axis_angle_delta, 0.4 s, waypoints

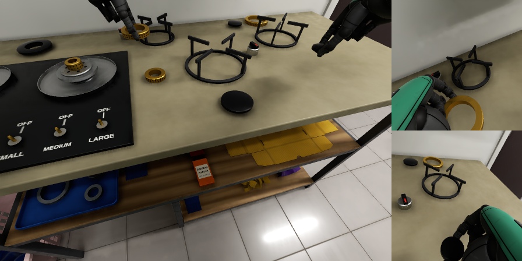R 651 -319 100, 16 30 -94, 89 -45 1, 22, tips 15 20 125, 15 69 125, 6 45 63, -10 43 55, -22 42 51. L 763 153 97, 9 -33 -94, -96 -27 0, 47, tips 15 -4 124, 14 -89 125, 6 -45 63, -10 -42 56, -22 -42 51. Base. Camera 239 -3 287, 64 -2 -77, -2 -100 1

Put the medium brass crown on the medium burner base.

right position: 2.0 10.0 0.1; rotation: -0.01 0.01 1.00 9.2; gripper: 0.7; thumb: 0.1 1.1 -0.1; index: 0.1 -1.0 -0.2; middle: 0.0 0.0 0.0; ring: 0.0 0.0 0.0; little: 0.1 0.0 0.0
left position: -4.2 9.4 0.2; rotation: 0.01 0.11 0.99 3.3; gripper: 3.2; thumb: 0.3 -2.4 -0.1; index: 0.2 2.2 -0.2; middle: 0.0 0.0 0.0; ring: -0.1 -0.1 0.0; little: 0.0 0.0 0.0
base: 0.0 0.0 0.0
